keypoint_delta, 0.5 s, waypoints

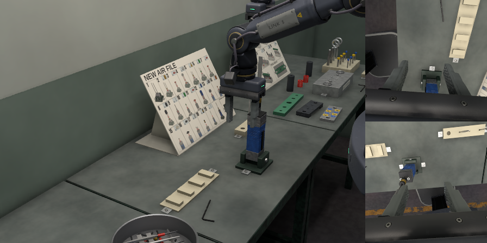R 230 333 1351, -1 100 0, 56 1 83, 60. L 150 481 1083, 1 100 0, -83 1 55, 60. Base. Camera 721, -1 41 91, 100 2 0

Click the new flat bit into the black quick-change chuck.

R534497509500500500500499500 L500500500 B500500500
